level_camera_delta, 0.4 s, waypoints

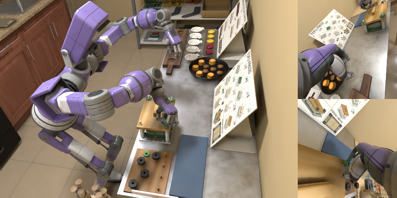R -12 822 771, -26 91 -34, 79 0 -61, 12, tips 17 27 106, 17 65 107, 6 44 67, -10 42 60. L 64 785 1297, 0 100 -1, -52 1 85, 42, tips 15 -18 125, 23 -76 125, 6 -75 126, -10 -40 66. Base. Camera 936, -7 65 76, 99 10 0

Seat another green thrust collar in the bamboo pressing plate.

R500506500500501501497t500502499i500497499m500500499r500500500 L499499499500501500501t500500500i500500500r500500499 B500501500
